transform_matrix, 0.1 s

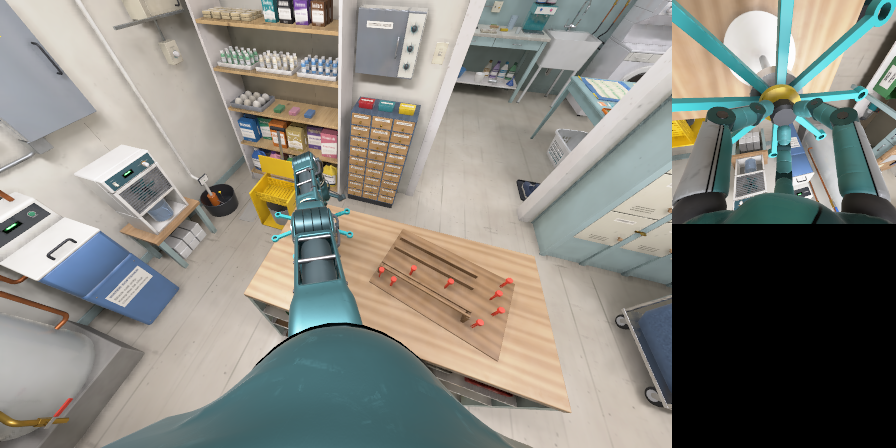R 647 126 1058, -22 19 -96, -73 62 29, 27, tips 0 -23 152, 19 11 151, -19 11 151. Base. Head 3 52. Camera 105 4 1713, 62 4 -79, 6 -100 0
matrix: -0.649 -0.729 -0.216 0.647 -0.761 0.621 0.188 0.126 -0.003 0.287 -0.958 1.058; gripper: 0.027; thumb: 0.000 -0.023 0.152; index: 0.019 0.011 0.151; middle: -0.019 0.011 0.151
base: 0.000 0.000 0.000
head: 0.059 0.905

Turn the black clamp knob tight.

matrix: -0.931 -0.351 -0.103 0.647 -0.366 0.893 0.262 0.127 -0.001 0.282 -0.959 1.057; gripper: 0.012; thumb: 0.000 -0.003 0.143; index: -0.002 -0.002 0.139; middle: 0.002 -0.002 0.139
head: 0.058 0.905
